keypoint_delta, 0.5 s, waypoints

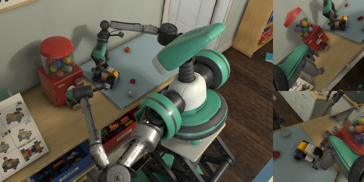R -109 1030 1158, 16 99 1, -40 7 -91, 16, tips 17 25 107, 18 67 108, 6 45 63, -10 43 55, -22 42 51. L -183 962 816, 0 100 0, 45 0 -89, 29, tips 15 -17 124, 15 -77 125, 6 -44 74, -10 -41 66, -22 -39 60. Base. Camera 1140, 5 72 69, 100 -6 0

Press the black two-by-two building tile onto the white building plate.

R499512501495501484507498512t500509496i502491496m500499501r500500500l500500500 L500500500503500496499500504t500500500i500501500m501501500r500500500l501500500 B500500500
